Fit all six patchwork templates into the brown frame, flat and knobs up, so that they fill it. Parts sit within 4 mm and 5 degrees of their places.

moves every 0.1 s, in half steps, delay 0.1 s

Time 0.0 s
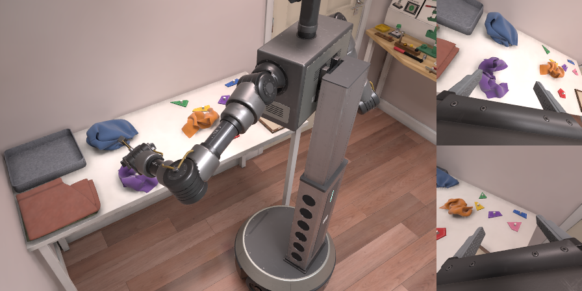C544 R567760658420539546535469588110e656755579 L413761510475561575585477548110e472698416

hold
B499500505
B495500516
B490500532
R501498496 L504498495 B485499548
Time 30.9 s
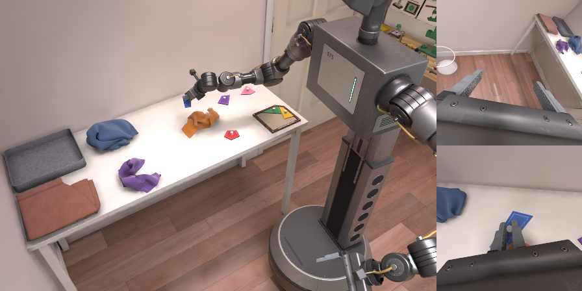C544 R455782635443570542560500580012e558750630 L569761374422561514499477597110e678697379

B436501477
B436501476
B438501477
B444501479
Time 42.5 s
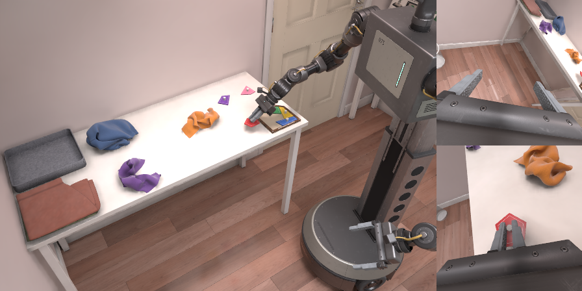C544 R536802609431567472463500593012e636750661 L596761399425561524511477597110e708697391

R600492557499510502500e603464539
R598498557499514502500e608468524
R594504556500516500500e607472511
R578512547502516501500e588480498
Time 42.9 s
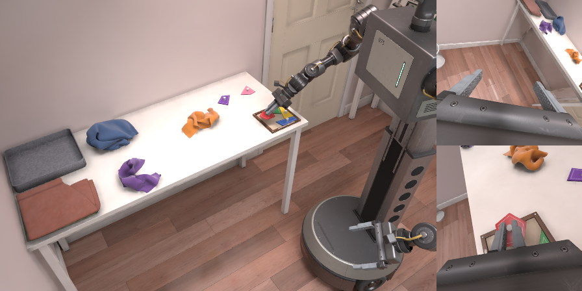C544 R556801621429567478470500595012e657742670 L596761399425561524511477597110e708697391

R559520535502514501500
R530524519500510500500
R510526507500504500500
R499522502
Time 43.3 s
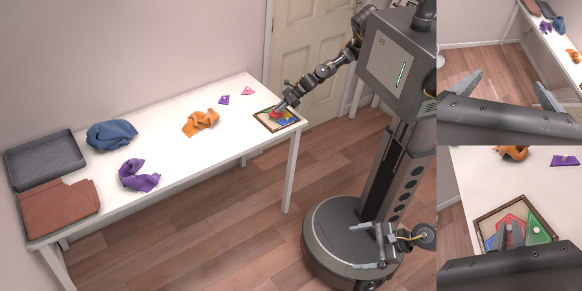C544 R566805627427567484478500598012e671739669 L597761399425561524511477597110e708697391

R498516499
R500508500
hold
hold
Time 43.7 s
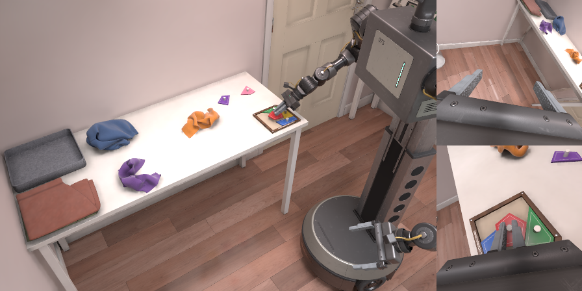C544 R566808627427567484478500598012e671741667 L596761399425561524511477597110e708697391

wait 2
R500504500
R500510500499502502500
R500512500
R501512498
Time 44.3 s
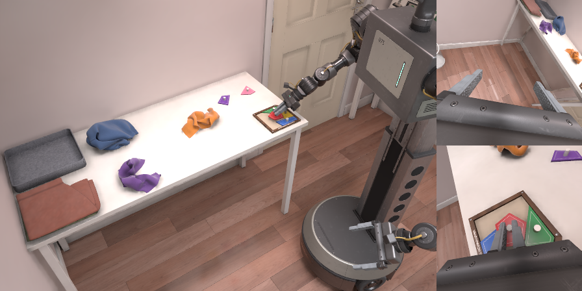C544 R566809627427566484479500598012e671741666 L596761399425561524511477597110e708697391

R500512500
R504510501
R508506502
R510504501
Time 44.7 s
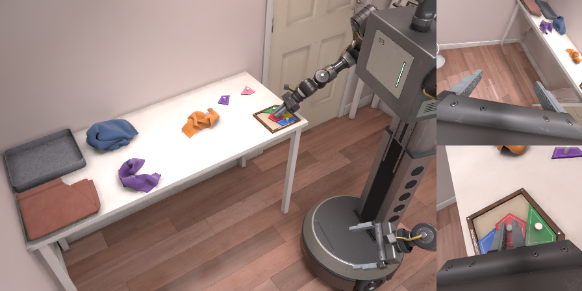C544 R566811627427566484479500598012e671743665 L596761399425561524511477597110e708697391

hold
hold
hold
R500502500500498500524
